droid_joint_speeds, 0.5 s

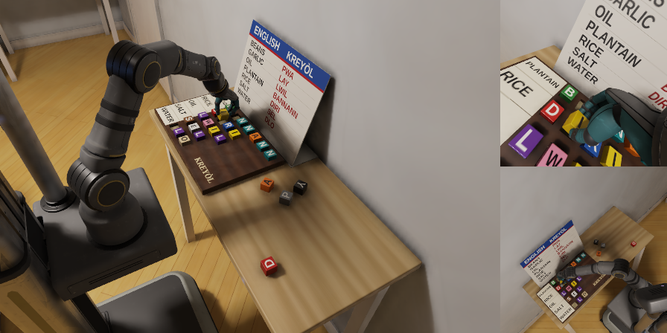R joints -19 29 17 96 -25 32 55, 486 283 59, -21 19 -96, 98 2 -21, 26, tips 12 20 104, 17 58 105, 3 59 105. Torso joints 468. Base. Camera 102 -632 755, 34 64 -69, 88 -47 0

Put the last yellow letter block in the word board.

[0.00, 0.00, 0.00, 0.00, 0.00, 0.00, 0.00, 0.86, 0.000, 0.000, 0.000, 0.000, 0.000, 0.000, 0.000, 0.000, 0.000, 0.000, 0.000, 0.000, 0.000]
